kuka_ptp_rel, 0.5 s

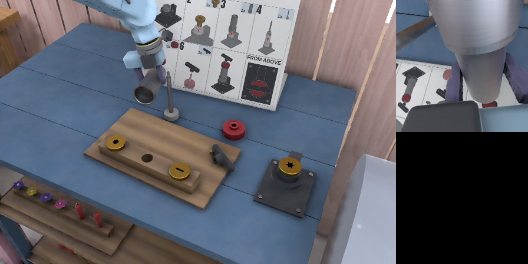R joints -32 64 -21 67 -7 54 134, 696 202 882, 15 -19 -97, -75 62 -24, 48. Torso joints 584. Camera 385 -581 1483, 34 63 -69, 87 -48 -1

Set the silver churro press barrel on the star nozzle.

PTP_REL {A1 12.78, A2 -17.74, A3 14.12, A4 12.61, A5 13.14, A6 -10.21, A7 -10.65}
GRIP(39.0)
